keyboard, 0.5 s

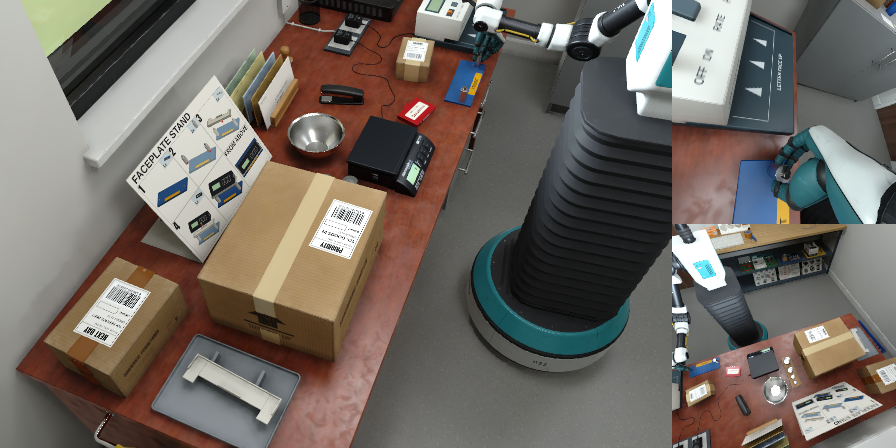R 480 1239 1692, -28 94 -21, 74 35 58, 20, tips 13 28 124, 23 62 125, 5 63 125, -10 42 56, -22 41 51. Base. Camera 1284, -1 79 62, 100 1 0

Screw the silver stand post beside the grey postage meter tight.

> r1 s2 e36 x15
